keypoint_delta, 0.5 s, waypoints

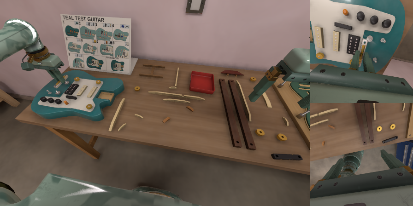R 318 238 198, 0 100 0, 98 0 -17, 110. L -458 393 451, 0 100 0, -99 0 17, 13. Base. Head 10 52. Camera 1358, 0 79 62, 100 0 0

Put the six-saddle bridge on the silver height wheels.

R501500500501501500501501500 L501499500513500498487501502 B496518500 E499500
